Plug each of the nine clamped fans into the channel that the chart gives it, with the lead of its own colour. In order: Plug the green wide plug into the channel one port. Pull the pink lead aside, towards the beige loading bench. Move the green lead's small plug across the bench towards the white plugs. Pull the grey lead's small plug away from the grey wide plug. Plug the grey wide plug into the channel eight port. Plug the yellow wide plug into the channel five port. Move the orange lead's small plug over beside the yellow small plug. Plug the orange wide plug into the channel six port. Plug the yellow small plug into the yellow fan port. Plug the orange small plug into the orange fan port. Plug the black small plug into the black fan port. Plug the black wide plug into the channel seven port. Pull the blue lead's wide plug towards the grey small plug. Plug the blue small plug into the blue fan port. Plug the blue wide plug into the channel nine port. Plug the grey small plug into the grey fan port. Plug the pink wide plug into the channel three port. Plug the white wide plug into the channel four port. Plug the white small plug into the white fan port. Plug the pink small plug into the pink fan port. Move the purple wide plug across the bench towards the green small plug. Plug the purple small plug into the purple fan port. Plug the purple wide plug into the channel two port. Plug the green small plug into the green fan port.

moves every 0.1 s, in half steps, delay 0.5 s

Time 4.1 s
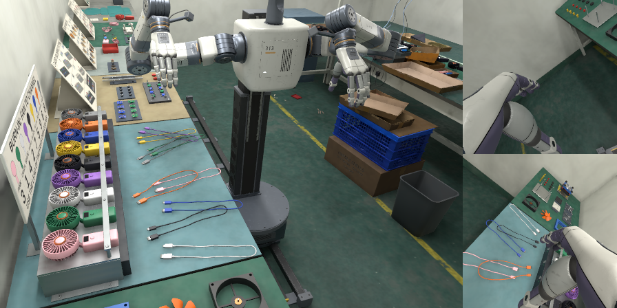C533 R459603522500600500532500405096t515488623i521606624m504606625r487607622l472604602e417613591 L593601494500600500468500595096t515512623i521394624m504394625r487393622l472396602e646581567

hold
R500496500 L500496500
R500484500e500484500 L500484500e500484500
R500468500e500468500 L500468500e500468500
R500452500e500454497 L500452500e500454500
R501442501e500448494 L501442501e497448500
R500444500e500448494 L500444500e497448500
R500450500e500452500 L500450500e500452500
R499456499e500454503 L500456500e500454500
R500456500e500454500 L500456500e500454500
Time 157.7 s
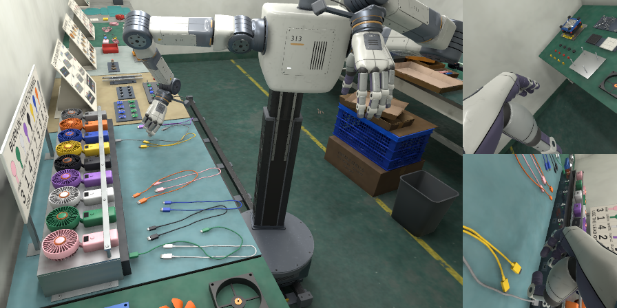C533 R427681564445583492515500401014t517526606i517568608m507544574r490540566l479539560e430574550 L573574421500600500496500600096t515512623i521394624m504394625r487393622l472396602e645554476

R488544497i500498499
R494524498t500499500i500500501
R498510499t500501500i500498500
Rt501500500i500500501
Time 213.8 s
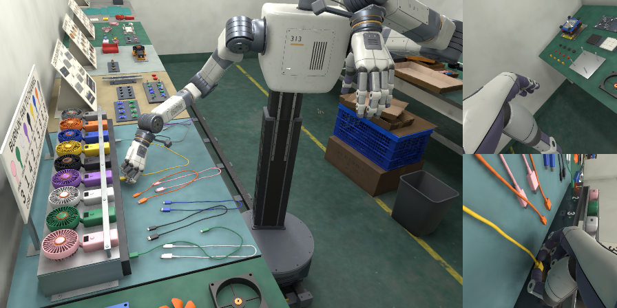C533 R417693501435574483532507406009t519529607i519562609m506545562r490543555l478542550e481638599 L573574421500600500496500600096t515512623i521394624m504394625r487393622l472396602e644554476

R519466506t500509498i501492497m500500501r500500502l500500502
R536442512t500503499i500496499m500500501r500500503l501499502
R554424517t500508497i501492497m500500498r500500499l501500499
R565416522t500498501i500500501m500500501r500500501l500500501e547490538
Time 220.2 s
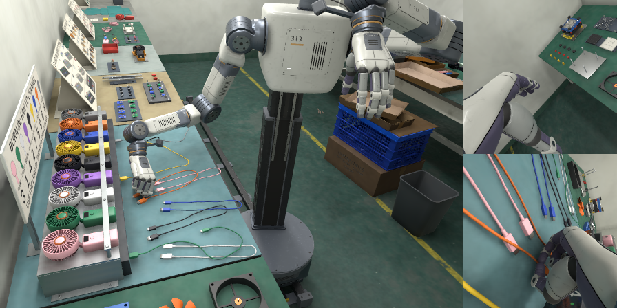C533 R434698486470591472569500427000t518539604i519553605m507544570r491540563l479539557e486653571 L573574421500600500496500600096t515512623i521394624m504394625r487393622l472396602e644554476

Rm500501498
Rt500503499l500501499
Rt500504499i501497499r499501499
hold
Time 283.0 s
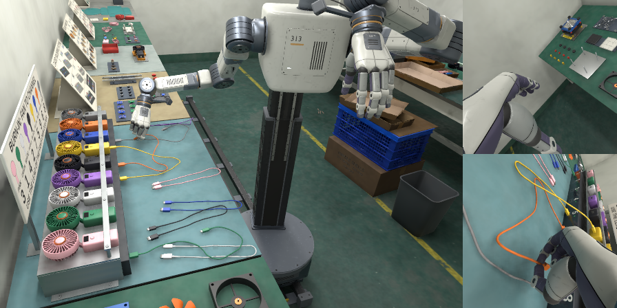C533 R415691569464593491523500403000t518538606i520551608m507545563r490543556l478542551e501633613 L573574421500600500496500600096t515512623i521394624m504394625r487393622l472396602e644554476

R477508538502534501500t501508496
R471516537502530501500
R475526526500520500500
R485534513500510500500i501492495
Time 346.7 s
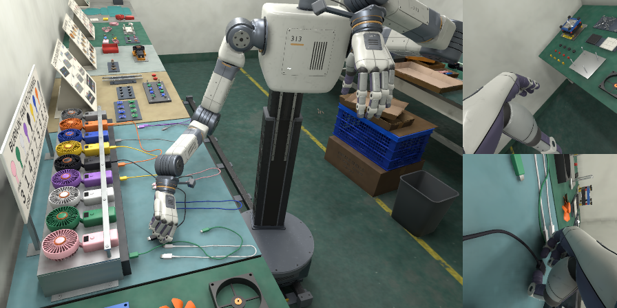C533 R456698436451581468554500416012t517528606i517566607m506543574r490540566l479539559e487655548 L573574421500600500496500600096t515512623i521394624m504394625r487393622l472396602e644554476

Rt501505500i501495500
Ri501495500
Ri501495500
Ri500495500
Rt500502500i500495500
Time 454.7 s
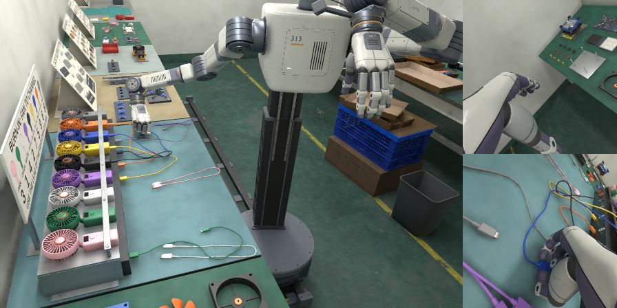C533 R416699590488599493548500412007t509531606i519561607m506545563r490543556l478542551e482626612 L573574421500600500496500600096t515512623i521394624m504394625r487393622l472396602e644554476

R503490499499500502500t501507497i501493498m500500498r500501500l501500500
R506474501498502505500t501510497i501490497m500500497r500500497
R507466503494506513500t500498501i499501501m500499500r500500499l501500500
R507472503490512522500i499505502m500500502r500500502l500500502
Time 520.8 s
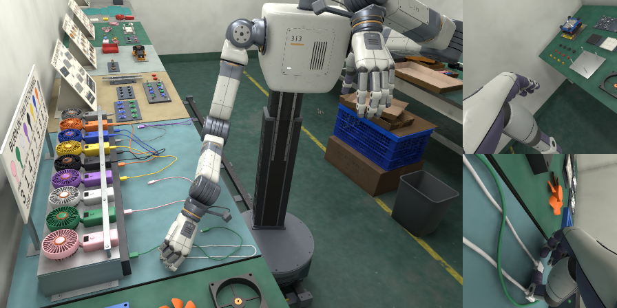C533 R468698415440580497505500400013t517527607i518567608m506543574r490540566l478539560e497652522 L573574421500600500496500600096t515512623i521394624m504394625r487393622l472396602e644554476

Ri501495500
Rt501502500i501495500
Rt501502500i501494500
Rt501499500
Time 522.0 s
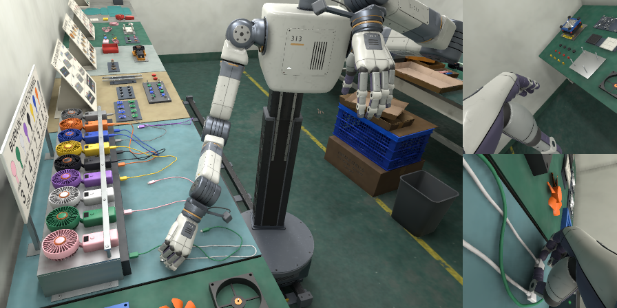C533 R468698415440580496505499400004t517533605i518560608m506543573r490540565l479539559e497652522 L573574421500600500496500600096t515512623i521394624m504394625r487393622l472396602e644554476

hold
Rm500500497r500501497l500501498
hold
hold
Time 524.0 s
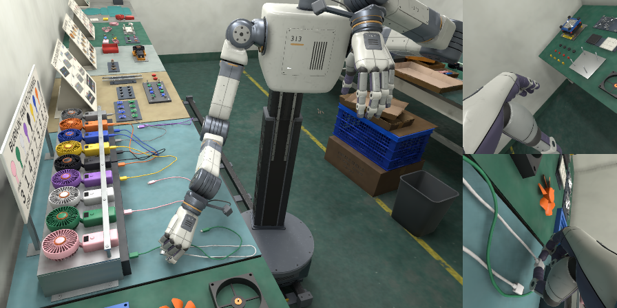C533 R468691416440580497505500400004t518533606i518560608m506545562r490543556l478542551e496652523 L573574421500600500496500600096t515512623i521394624m504394625r487393622l472396602e644554476

R504492552500508500500
R506490577500512500500
R504488587501514498500t501507496i502491495
R499490591501514498500t501509496i502490495e500516576
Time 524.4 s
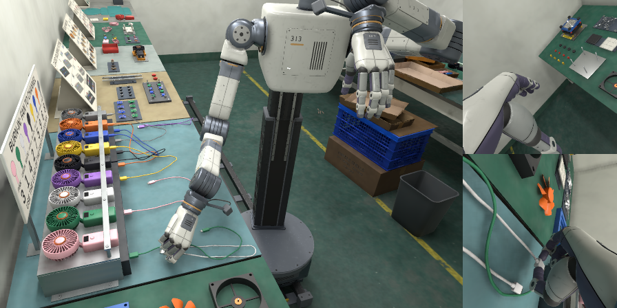C533 R468691416440580497505500400004t518533606i518560608m506545562r490543556l478542551e496652523 L573574421500600500496500600096t515512623i521394624m504394625r487393622l472396602e644554476

R495492592501512498500t500511495i502488494e489512580
R487494590500504500500t500512494i502487493
R481496590501496498500t501514492i503486491
R472498590501492498500t501515492i503485491
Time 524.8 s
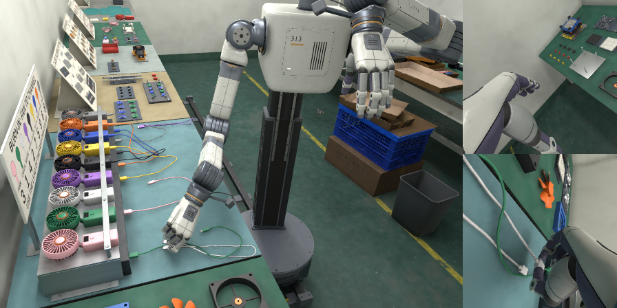C533 R469690426440580500500500400004t518533606i518560608m506545562r490543556l478542551e497655530 L573574421500600500496500600096t515512623i521394624m504394625r487393622l472396602e644554476

R468502589501490498500
R465502585501490498500t501513493i501486491
R463504584501490498500t501508496i500490494
R456504581501488498500t501506498i497493496
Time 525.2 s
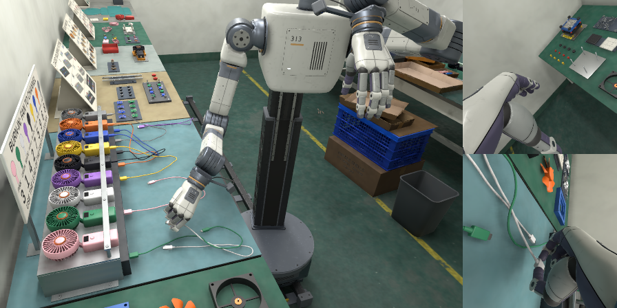C533 R468688443441581503494499400004t518533606i518560608m506545562r490543556l478542551e496658545 L573574420500600500496500600096t515512623i521394624m504394625r487393622l472396602e644554476

R448508575501482498500t502506497
R435508568500478500500
R428510560501474498500i500493496
R424512550499470497500
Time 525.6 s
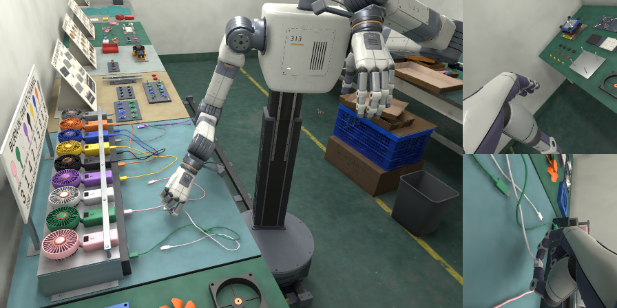C533 R462688460442582499501500400003t517533606i525559608m506545562r490543556l478542551e489655564 L573574421500600500496500600096t515512623i521394624m504394625r487393622l472396602e644554476

R423512541499466497500
R423514532499474497500
R422514523500482500500
R431514509
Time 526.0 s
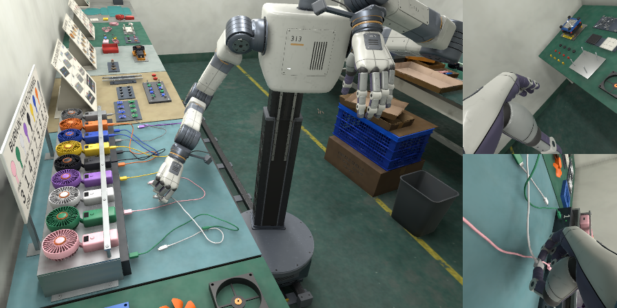C533 R451689474443582492513500401004t518533607i519559608m506545562r490543556l478542551e478646581 L573574421500600500496500600096t515512623i521394624m504394625r487393622l472396602e644554476

R447512497500496500500
R470508494
R488504497
hold
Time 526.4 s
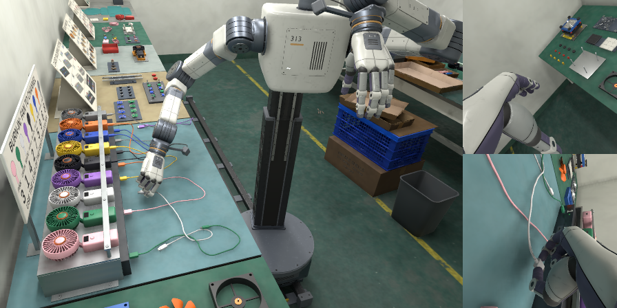C533 R437692481447583482532499405004t518533607i518559608m506545562r490543556l478542551e460627590 L573574421500600500496500600096t515512623i521394624m504394625r487393622l472396602e644554476

hold
hold
R495500498505496498500t500507496i502492495
R489498495508492497500t500508496i502491495
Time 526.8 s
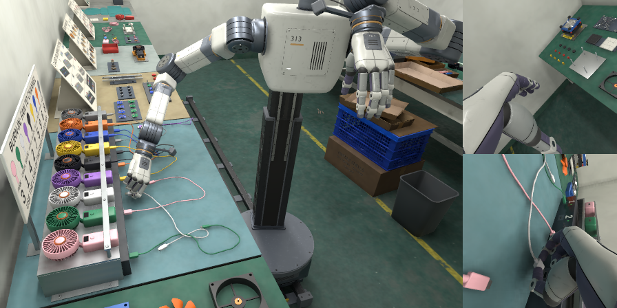C533 R428694481448583480534499406004t518533607i518559608m506545562r490543556l478542551e451619587 L573574420500600500496500600096t515512623i521394624m504394625r487393622l472396602e644554476

R487498494508494497500
hold
R498500499
hold
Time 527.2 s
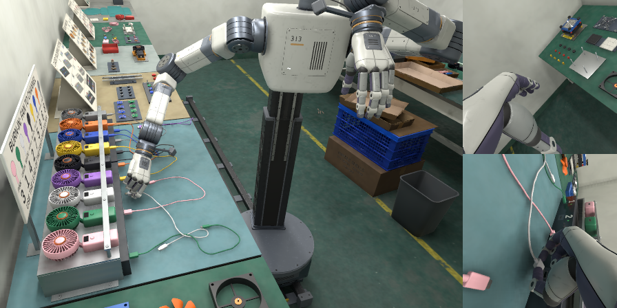C533 R428694481448583480534499406004t518533607i518559608m506545562r490543556l478542551e451619587 L573574421500600500496500600096t515512623i521394624m504394625r487393622l472396602e644554476

hold
hold
R498500499499502502500
R496500498498504504500
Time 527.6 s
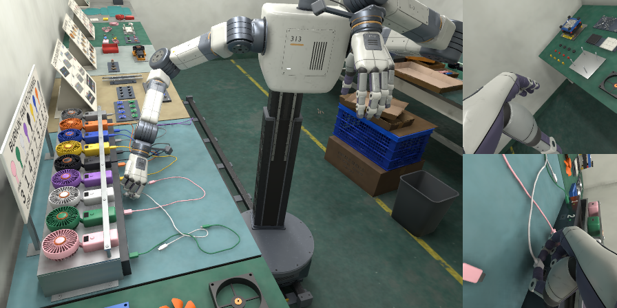C533 R426694480450585482537502407004t518533606i519559608m506545562r490543556l478542551e446613583 L573574420500600500496500600096t515512623i521394624m504394625r487393622l472396602e644554476

hold
R496500498
hold
R496500498
R496500498
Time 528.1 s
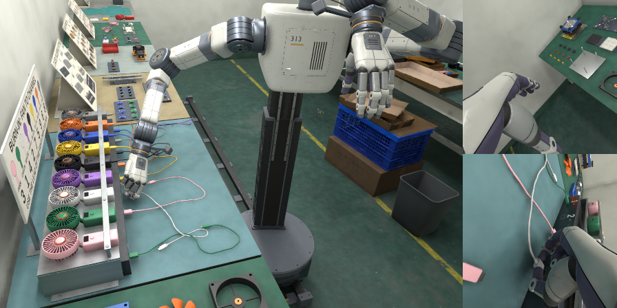C533 R426694480449584482537502407004t518533606i519559608m506545562r490543556l478542551e446613583 L573574421500600500496500600096t515512623i521394624m504394625r487393622l472396602e644554476

R495500498
R494502499t500509495i501490494
R493502501t500512494i501488493
R493502501t501514493i502486492
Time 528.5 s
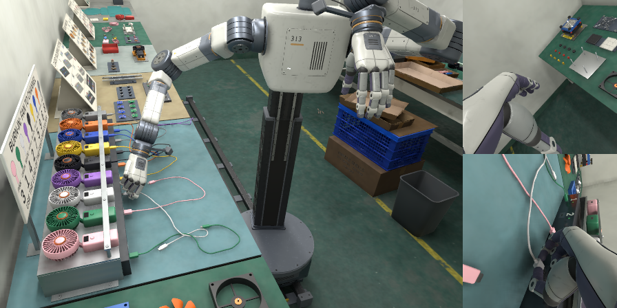C533 R425694480448584482536502407004t518533606i519559608m506545562r490543556l478542551e447615583 L573574421500600500496500600096t515512623i521394624m504394625r487393622l472396602e644554476

Rt501515492i503485491
R492502499t501517490i504483489
Rt501519489i502482488
R492502499
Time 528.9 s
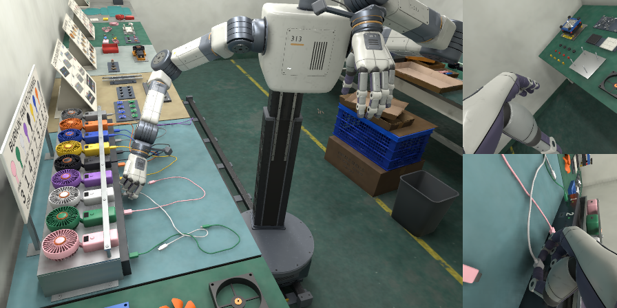C533 R425694480448584482536502407004t518533606i519559608m506545562r490543556l478542551e447615583 L573574421500600500496500600096t515512623i521394624m504394625r487393622l472396602e644554476

hold
hold
hold
R492502499500504504500t501520488i504481487
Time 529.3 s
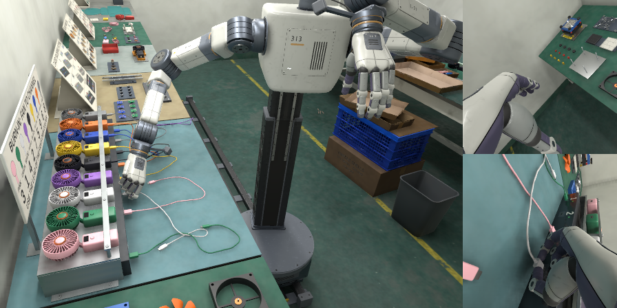C533 R424694480448584482536502407004t518533606i520559608m506545562r490543556l478542551e446615583 L573574421500600500496500600096t515512623i521394624m504394625r487393622l472396602e644554476

R490502498501508507500i504480487
R489502500502500510500
R487502501502492512500
R487502499502498512500
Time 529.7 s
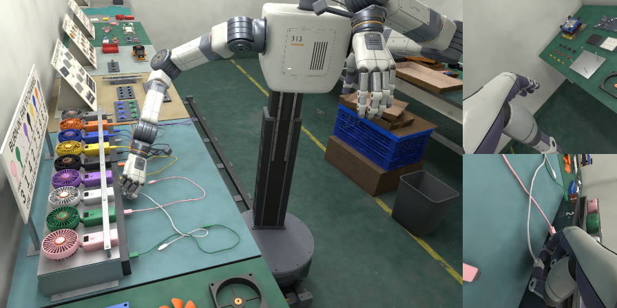C533 R424694480448584482536502407004t519533606i518559608m506545562r490543556l478542551e446614583 L573574421500600500496500600096t515512623i521394624m504394625r487393622l472396602e644554476

R488502497498510510500
R487502499498502510500
R486502503498488510500
R485502500498496510500
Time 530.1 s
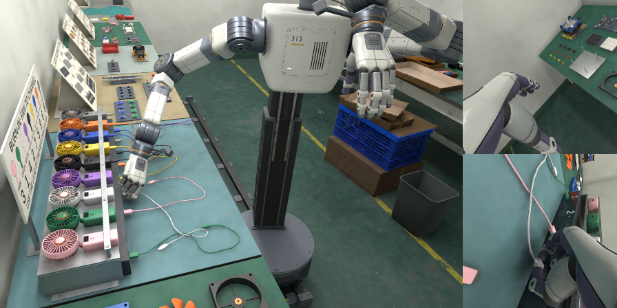C533 R424694480444581483535505406004t519533606i519559608m506545562r490543556l478542551e449618583 L573574421500600500496500600096t515512623i521394624m504394625r487393622l472396602e644554476

R484502497496512509500
R484502497498506505500
R482502501500490504500
R481504498501494503500
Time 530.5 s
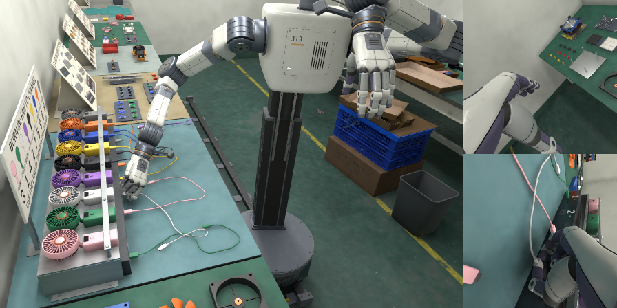C533 R424693479439577483534506406004t519533606i519559608m506545562r490543556l478542551e452623585 L574574421500600500496500600096t515512623i521394624m504394625r487393622l472396602e644554476

R482504496500510500500
R482502496500506500500
R484502502502490501500
R483502499502496501500
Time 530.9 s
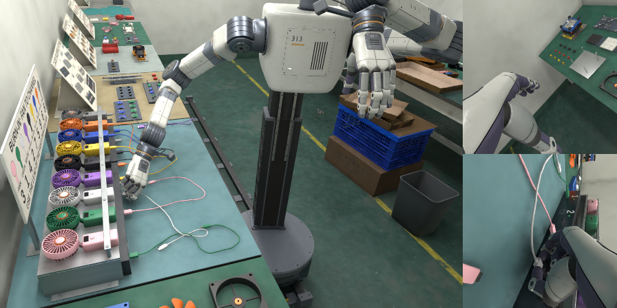C533 R423693479436574481534506406004t519533606i519559608m506545562r490543556l478542551e456626586 L574574421500600500496500600096t515512623i521394624m504394625r487393622l472396602e644554476

R484502497500512500500
R484502497497512501500
R481502498499500502500
R481502498502494501500
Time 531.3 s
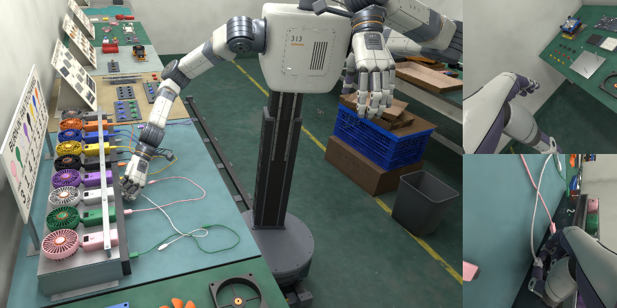C533 R422693479436574481534506406004t519533606i519560608m506545562r490543556l478542551e455625585 L573574421500600500496500600096t515512623i521394624m504394625r487393622l472396602e644554476

hold
hold
hold
R490502498499500502500
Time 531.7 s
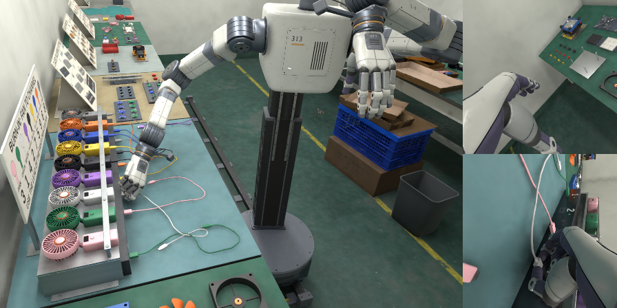C533 R422693479435574482532506406004t519533606i519560608m506545562r490543556l478542551e456626585 L574574421500600500496500600096t515512623i521394624m504394625r487393622l472396602e644554476

R498500499
R503500499
R504500500
hold
Rt500517490i503483489
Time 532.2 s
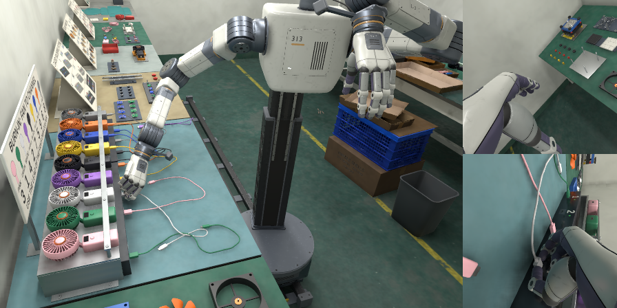C533 R422693479436574481535506406004t520533606i519560608m506545562r490543556l478542551e454624585 L574574421500600500496500600096t515512623i521394624m504394625r487393622l472396602e644554476

Rt500512493i502487492r500500499
Rt500515492i502485491
Rt501517490i504484489
R500500500t501520488i503481487
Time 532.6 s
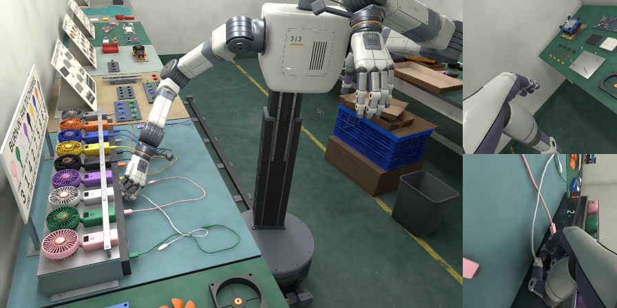C533 R422693479435574481535506406004t519533606i519559608m506545562r490543556l478542551e455625586 L573574421500600500496500600096t515512623i521394624m504394625r487393622l472396602e644554476

R498502499t502521487i502480485
R494500499t502519489i504482488
R491500500t502521487i504480486
R492500499t501511494i502489494
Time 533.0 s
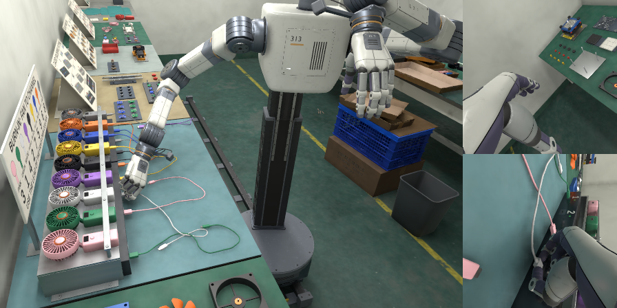C533 R423693479435574481535506406004t519533607i519559609m506545562r490543555l478542551e455625586 L573574421500600500496500600096t515512623i521394624m504394625r487393622l472396602e644554476

R494500499t499500500i501500500
R496500498t499498500i500502500
Rt499495501i500504500
Rt499492500i499509500m500499503r500499502l500499501
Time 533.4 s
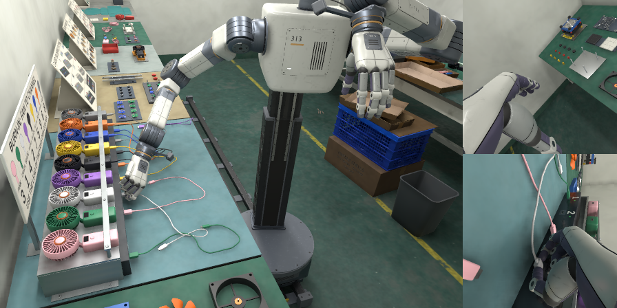C533 R423693479435574481535506406004t518533607i518559608m506545562r490543555l478542550e455625585 L573574421500600500496500600096t515512623i521394624m504394625r487393622l472396602e644554476

Rm500499506r500498506l501498505
Rt499498499i499504499r500499505l500499504
Rm500500506r500497505l501498504
Rm500500506r500499507l500499504
